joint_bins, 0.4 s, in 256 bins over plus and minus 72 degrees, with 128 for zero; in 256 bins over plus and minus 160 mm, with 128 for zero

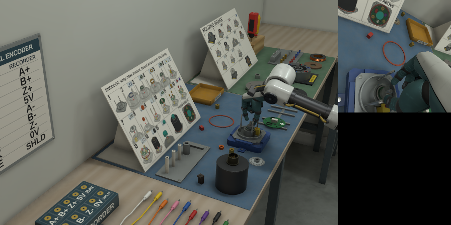R joints 12 28 93 6 -73 33, 494 -452 88, 0 -3 -100, 85 -52 2, 10, tips 15 29 125, 15 66 126, 6 43 74, -10 40 66, -21 39 59. Torso joints 453. Base. Camera 150 844 797, 40 -79 -46, -89 -46 0

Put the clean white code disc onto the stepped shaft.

130 131 134 131 121 128 26 128 128 128 128 128 128 128 128 128 128 128 128 128 128 128 128 128 128 128
